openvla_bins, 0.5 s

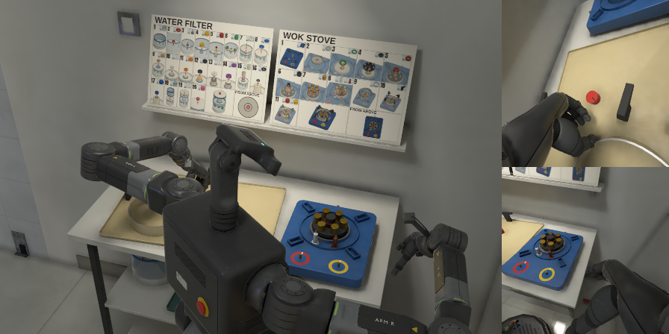R 404 254 1615, -50 67 56, 36 -42 83, 96, tips 15 -12 123, 21 106 124, 4 106 125, -13 107 122, -28 104 102. L -199 91 2065, -22 86 46, -87 5 -50, 24, tips 15 -27 125, 21 -66 126, 4 -67 125, -12 -67 122, -28 -69 109. Base. Camera 1309, 0 -83 -56

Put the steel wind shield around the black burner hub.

128 128 128 128 128 128 255 128 128 128 128 128 128 128 128 128 128 128 128 128 128 128 99 129 147 124 121 125 63 128 128 128 128 128 128 128 128 128 128 128 128 128 128 128 128 128 128
